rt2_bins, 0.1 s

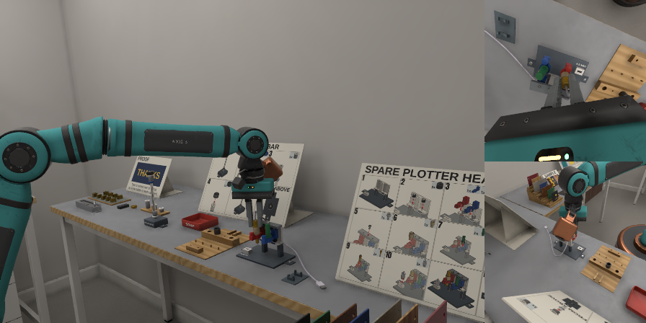R 826 -133 108, 0 0 -100, -75 66 0, 15. Camera 286 -1141 491, 45 88 -18, 88 -46 -8

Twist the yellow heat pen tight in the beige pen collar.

0 128 128 128 128 128 128 228
